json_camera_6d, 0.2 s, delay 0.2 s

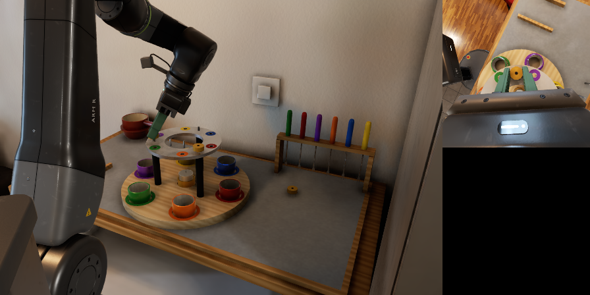R -166 -40 865, -50 80 34, -5 -42 91, 24. Base. Camera 511, -1 -91 -42
{"arm": {"position": [-0.166, -0.040, 0.865], "rotation": [-0.865, -0.435, -0.251, -0.053, -0.418, 0.907], "gripper": 0.024}, "base": [0.000, 0.000, 0.000]}

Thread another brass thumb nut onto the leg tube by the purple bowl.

{"arm": {"position": [-0.167, -0.037, 0.867], "rotation": [-0.865, -0.435, -0.250, -0.052, -0.418, 0.907], "gripper": 0.036}, "base": [0.000, 0.000, 0.000]}
